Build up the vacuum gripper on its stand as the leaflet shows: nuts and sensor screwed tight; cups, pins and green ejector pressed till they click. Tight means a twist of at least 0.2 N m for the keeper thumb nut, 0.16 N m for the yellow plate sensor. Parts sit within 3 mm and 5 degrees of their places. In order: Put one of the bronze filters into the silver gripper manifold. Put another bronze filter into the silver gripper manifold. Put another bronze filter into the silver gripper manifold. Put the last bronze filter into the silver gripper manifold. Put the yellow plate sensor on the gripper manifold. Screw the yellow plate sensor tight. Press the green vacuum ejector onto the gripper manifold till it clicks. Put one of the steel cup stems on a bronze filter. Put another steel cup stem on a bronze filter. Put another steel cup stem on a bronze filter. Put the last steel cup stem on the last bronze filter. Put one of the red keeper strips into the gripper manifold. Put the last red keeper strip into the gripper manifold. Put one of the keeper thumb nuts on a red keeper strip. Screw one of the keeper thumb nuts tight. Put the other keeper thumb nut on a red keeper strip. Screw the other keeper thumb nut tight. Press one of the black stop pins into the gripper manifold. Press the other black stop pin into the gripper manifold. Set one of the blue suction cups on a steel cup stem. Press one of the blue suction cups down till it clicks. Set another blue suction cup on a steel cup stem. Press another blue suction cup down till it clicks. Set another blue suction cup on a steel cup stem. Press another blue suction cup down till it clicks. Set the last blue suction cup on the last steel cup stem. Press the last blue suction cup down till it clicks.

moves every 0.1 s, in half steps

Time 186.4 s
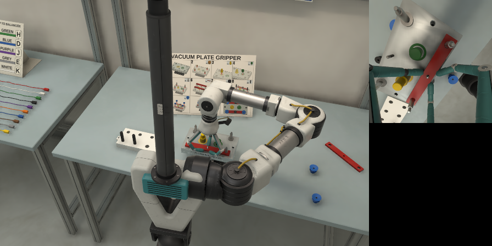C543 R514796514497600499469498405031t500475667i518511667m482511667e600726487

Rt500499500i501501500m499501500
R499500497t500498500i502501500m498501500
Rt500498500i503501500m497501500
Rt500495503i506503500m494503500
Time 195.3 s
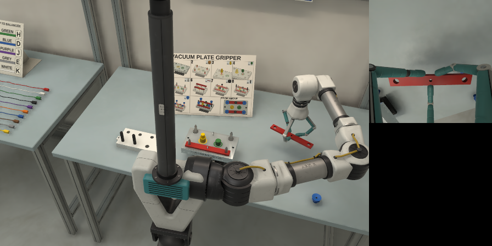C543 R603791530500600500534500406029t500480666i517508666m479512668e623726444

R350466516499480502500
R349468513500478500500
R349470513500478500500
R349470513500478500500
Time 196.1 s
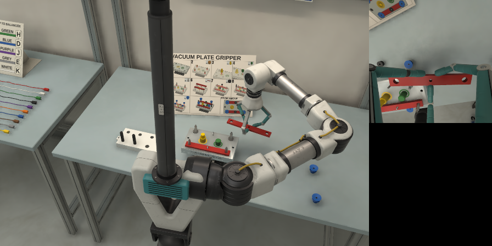C543 R557783535500600500554500416029t500480666i517508666m479512668e614722468

R347478515500478500500
R348482515500478500500
R353488513499480502500
R379502510499484502500e438496571
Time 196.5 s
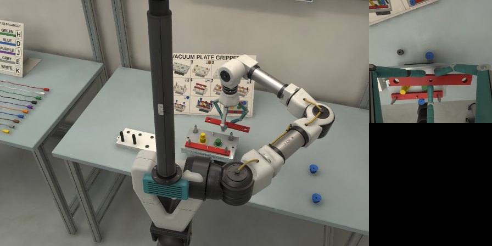C543 R534780538500600500563499422029t500481666i517508666m478512668e603720484

R410514507501488503500
R446516504
R473512500502496501500
R488504498
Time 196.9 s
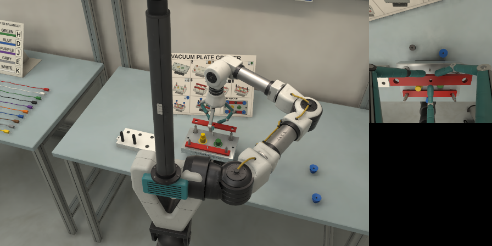C543 R523782539500600500567500426029t500481666i517508666m478512668e597720491

hold
hold
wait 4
R498498499
Ri496502499
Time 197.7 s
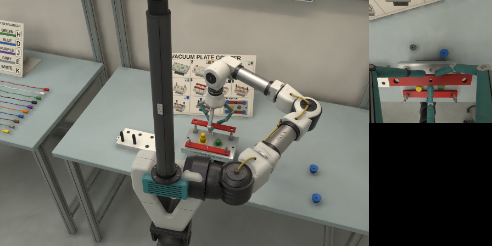C543 R523783539500600500567500426029t500481666i517508666m478512668e596720491

hold
R499498497i497500499
hold
hold
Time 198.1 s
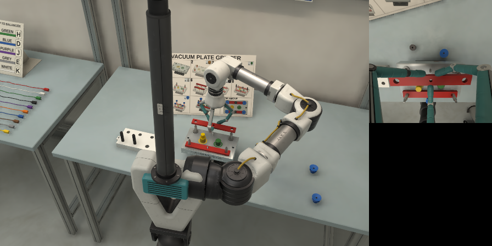C543 R523783539500600500567500426029t500481666i517508666m478513668e596721491

R498504499496500499500
R497510501494500498500
R496518501
R496522501494500498500
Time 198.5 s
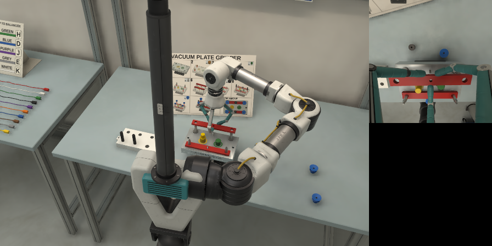C543 R523785539500600498567498426029t500481666i517508666m478513668e596721492

R496522499
R498520499
hold
hold
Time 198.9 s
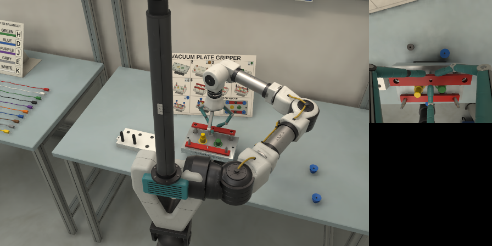C543 R523788539501600496567497426029t500481666i517508666m478513668e595723492

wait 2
R496498499
hold
R496500499
hold
R498504499
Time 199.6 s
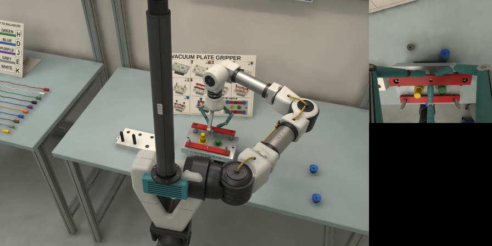C543 R523788539501600496567497426029t500481666i517508666m478513668e595723492

R498508499
R498518499
R496528499
R497536497
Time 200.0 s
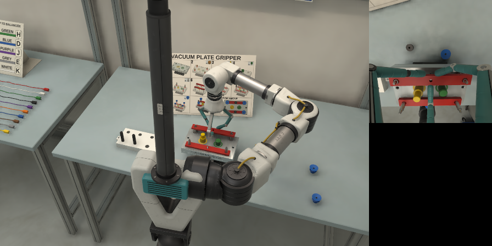C543 R523792539501600496567497426029t500481666i517508666m478513668e595724492

R497538497
R499526497
R498514499
hold
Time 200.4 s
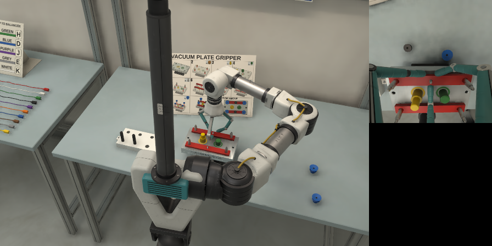C543 R523796539501600496567497426029t500481666i517508666m478513668e595727492

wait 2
Rt500501500i498500500m503498499
Rt500499500i500500501m500499500
Ri501501500m499500500
Rt500498500i502501500m499501500
Rt500497500i503502500m498501500
Rt500497500i503502500m498501500
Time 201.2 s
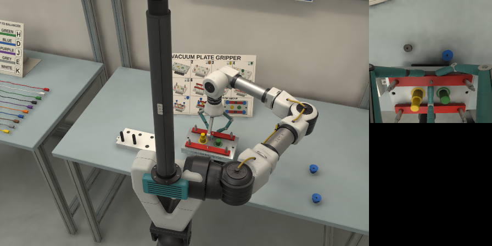C543 R523796540501600496567497426035t500478666i519510666m476514668e595727492

Rt500493501i506504501m495503505
Rt500494501i506504501m498501501
Rt500495501m500500498
Ri502502500m502499496
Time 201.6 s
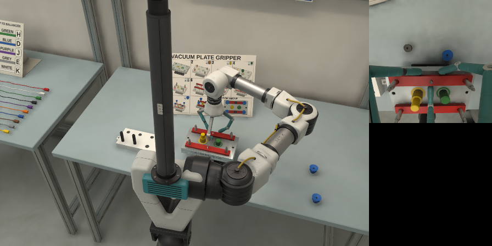C543 R523796539501600496567497426046t500471667i525514667m474515668e595727492

R497490497m501499498
R497474497
R499452497
R498432499
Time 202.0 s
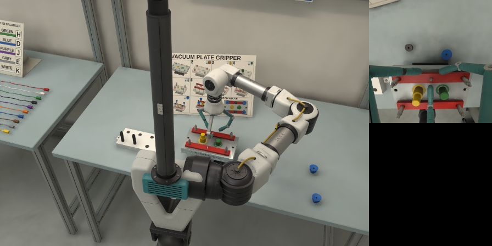C543 R523792539501600496567497426046t500471667i526515667m475514667e595726492

R498422499
R498426499
R497442497
hold
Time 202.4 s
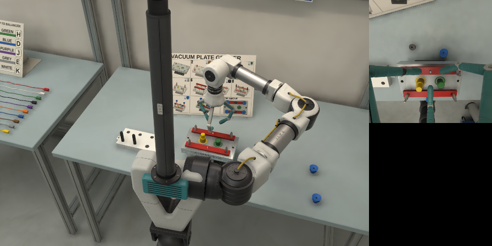C543 R523783540501600497567497426046t500471667i526515667m475514667e595721493

hold
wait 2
R498496499
hold
Rt500497504i502501504m498502504
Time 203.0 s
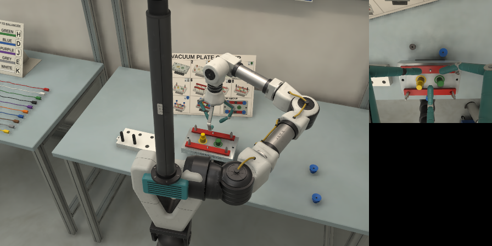C543 R523781539501600496567497426046t500470667i526515667m475515667e595720493

Rt500482518i514508518m486508518
Rt500459529i534520529m465520529
Rt500447524i541524525m458524525
Rt500459511i533519512m467519512
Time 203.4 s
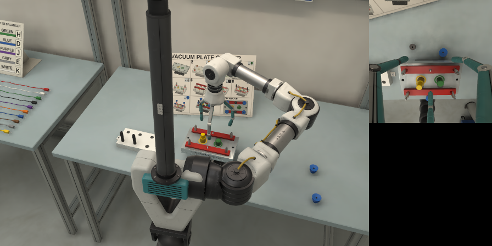C543 R523781539501600496567497426147t500417699i568539699m432539699e595720493

Ri522513502m478513502
Rt500492500
Ri505503500
hold
R495492503500498500500t500507500i494496500m506496500
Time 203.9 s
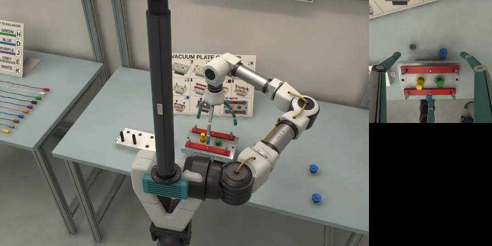C543 R523781539501600496567497426175t500403699i584548699m416548699e595720493

R489478507500496500500t500512500i490494500m511494500
R484468518500490500500t500512500i490494500m511494500
R478462524502480501500t500512500i490495500m510494500
R476468530502472501500t500512500i490494500m511494500
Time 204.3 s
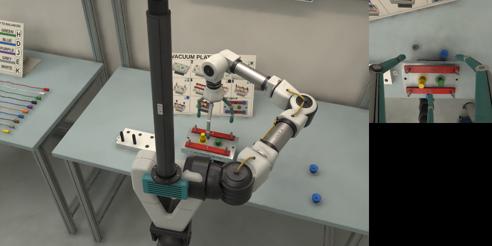C543 R522778541501600496569497428153t500417700i572541700m429542699e592718494

R476476530501466503500t500512500i490494500m510494500
R478486529501464503500t500512500i490494500m511494500
R480492525501464503500t500512500i490494500m511494500
R480498523502464501500t500512500i490494500m511494500
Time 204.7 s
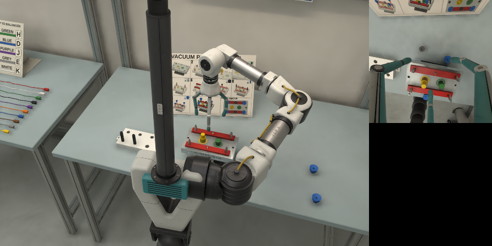C543 R518774546500600497582498443116t500436700i557533700m444532699e588717497

R481502521502464501500t500512500i490494500m511494500
R483506522502464501500t500512500i490494500m510494500
R483508520502464501500t500512500i490494500m510494500
R483510520502464501500t500512500i490494500m510494500
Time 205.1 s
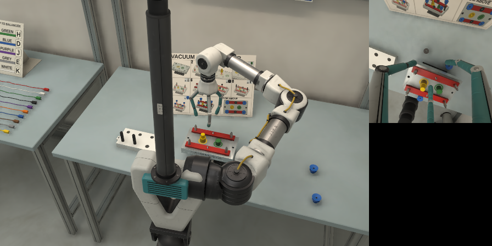C543 R515775550500600498592499460085t500452700i544525700m458525699e585718500

R484512518502462501500t500512500i489494500m510494500
R484516518502462501500t500512500i489494500m510494500
R484518518502462501500t500512500i489494500m510494500
R484520518502464501500t500505500i489494500m510494500
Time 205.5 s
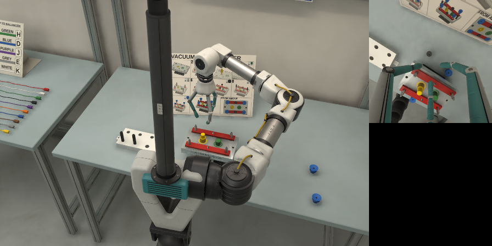C543 R513778553500600498598500479054t500469700i530517700m471517699e583719502

R484520518502464501500t500505500i495497500m504497500e489506507
R484524518502464501500t500502500
R484526516502464501500t500507498i494497498m505497498
R484530516502464501500t500501500i498499500m502499500
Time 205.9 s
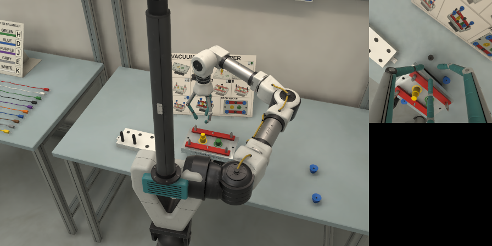C543 R511782556500600499600500498040t500474699i523513699m476513699e581720503

R486534517502462501500t500503499i496498499m504498499
R486540517500462500500t500498501i502501501m499501501
R485544514500462500500
R485554514502464501500m498501501
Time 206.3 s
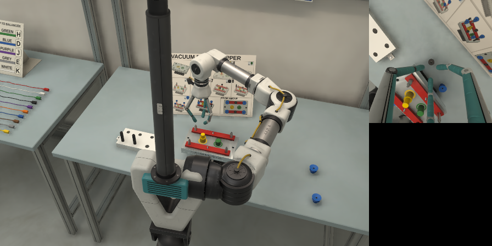C543 R509788559500600499598500519038t500474699i522513699m478513699e579723505

R488564513502468501500
R491568510502476501500
R494562506502484501500
R495548503
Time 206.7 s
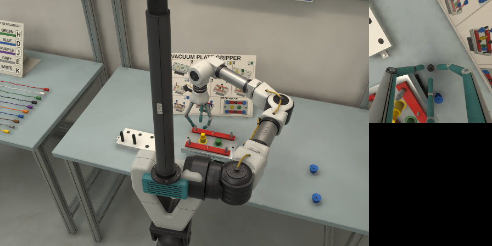C543 R508798561500600499594501533039t500474700i523513700m477513699e577728506

R496528499
R496514499
hold
hold
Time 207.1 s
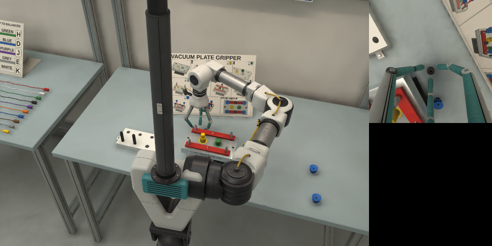C543 R508802561500600500594500534039t500474700i523513700m477513699e577730505

hold
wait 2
R506502494
R514506490501498498500
R514518488
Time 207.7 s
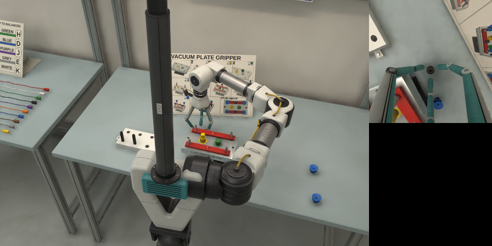C543 R509802561500600500594500535039t500474700i523513700m477513699e578731505

R509528492
R501536496
R499536497t500503500i497499500m502499500
R497526497t500509500i493496500m507496500
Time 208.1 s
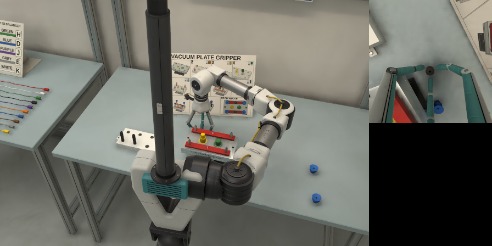C543 R510808560500600500594500535036t500476700i521513700m478512699e579733504

R499514497500498500500t500507500
Rt500506498i492495498m508495498
R498500499500500500500t500502500i499499500m501499500
Rt500501500i499499500m501499500
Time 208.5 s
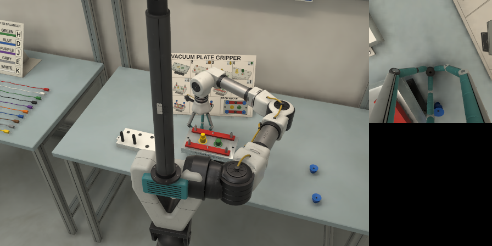C543 R510809560500600500593500535023t500482699i516509699m484509699e579734504

Rt500509497i489494496m511494496
Rt500517494i478487491m522487491
Rt500521492i473485488m527485488
hold
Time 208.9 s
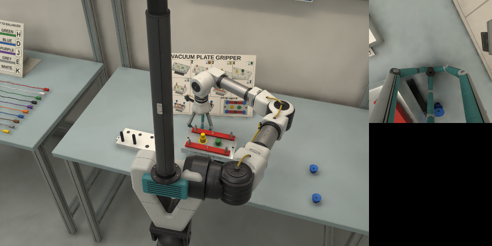C543 R510809560500600500594500535018t500485698i513509699m486509699e579734504

Ri476484489m525485489
R499492497m525484488
R499470497
R499440496500498500500
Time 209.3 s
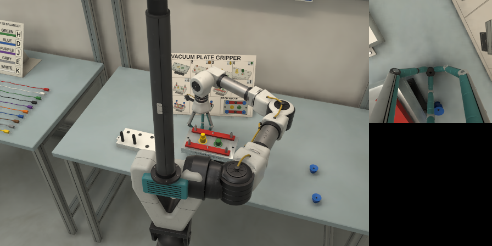C543 R510807560500600500594500535018t500485698i513509699m487509698e579734504

R504402489500492500500
R507374477500482500500
R515362465500470500500
R524366451498460499500
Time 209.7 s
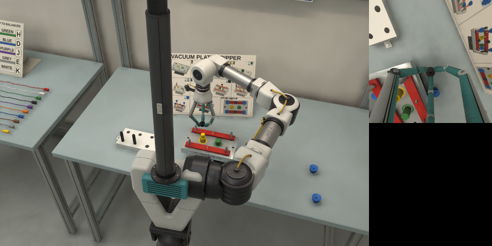C543 R512789557500600501590500544018t500485698i513509699m487509698e581726503

R528384444499452497500
R531406441499448497500
R532428439498446499500
R532448437498446499500
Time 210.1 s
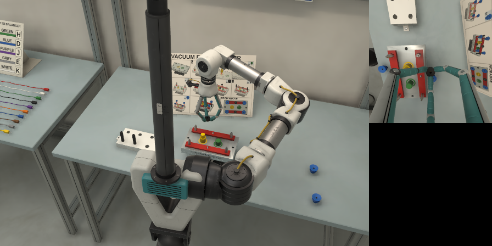C543 R517775548500600500574500567018t500485698i513509699m487509698e587719498

R532468439498446499500i476483488m524483488
R529490440500448500500
R524520451498458499500
R515542465498470499500
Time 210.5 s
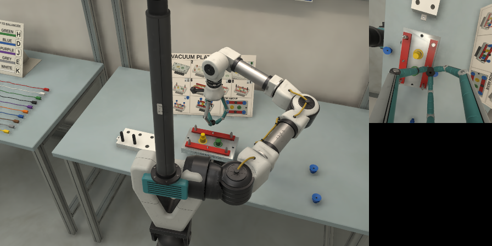C543 R522774539500600500554500584018t500484698i513508698m486508698e594718493

R507542479498482499500
R501528490
R499514496
hold
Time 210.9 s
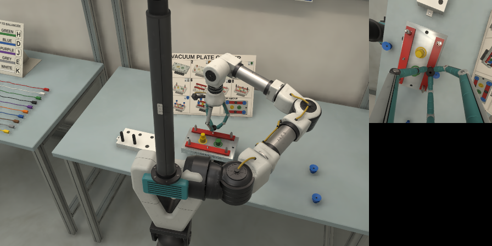C543 R523779538500600500549500587018t500484698i513508698m486508698e596722491

hold
hold
Ri477482489m524484489
hold
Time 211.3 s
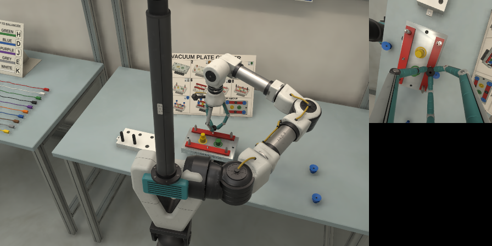C543 R523779538500600500549500587018t500484698i513508698m486508698e596722491

hold
R496502499
R494506498t500516495i480485491m520486491
R494510498t500513496i484487493m516488493
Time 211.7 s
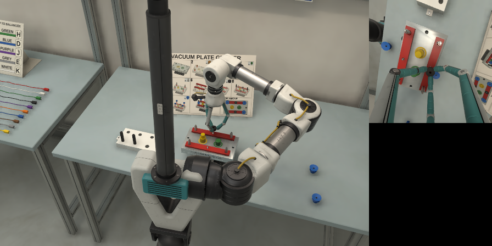C543 R522780538500600500549500587019t500484698i513508698m486508698e596722491

R494512498
R497512497
R497514497i484488493
R499516497e506506495
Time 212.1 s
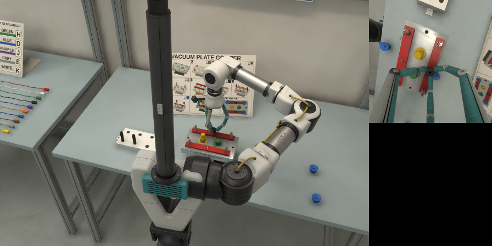C543 R522782538500600500549500587019t500483698i514508698m486508698e596723491

R498516499e506502495
R498510499e506502495
hold
Rt500515496i483487493m517487493
Rt500517494i480485491m520485491
Rt500519493i478484489m523484489
Rt500521493i477483489m524483489
R497500497500502500500t500520493
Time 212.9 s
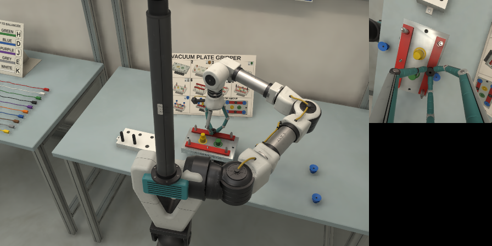C543 R522784538500600500549500587018t500484698i513508698m486508698e596723491

R496500499502514501500
R496498499502528501500
R496498499502546501500
R496498499500562500500
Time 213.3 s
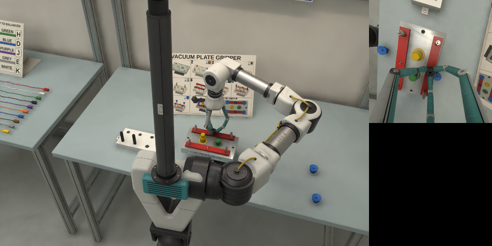C543 R522784538500600500559500581018t500484698i513507698m486508698e597723491

R496498499500592500500
R496498499500618500500
R496498499500640500500
R496498499500650500500e501494498
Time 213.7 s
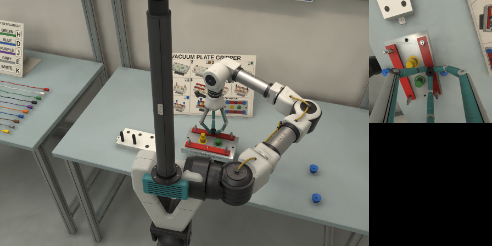C543 R522784538500600500592500538018t500484698i513507698m486508698e596723491

R496500501500654500500
R496498501501656498500
R496498501501656498500
R496498501500656500500
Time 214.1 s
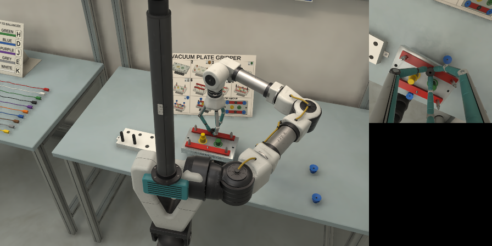C543 R522784538501600500591499458018t500484698i513508698m486508698e596722491

R496498501500656500500e503496497
R496498501500656500500m523481489
R496498501500656500500
R497498501501656498500
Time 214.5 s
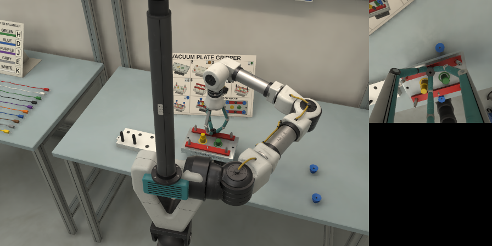C543 R522784537500600499531499405018t500484698i513508698m487508698e596721491

R497498501501656498500e506492494
R497498501501656498500
R497498501500656500500
R497498501500656500500
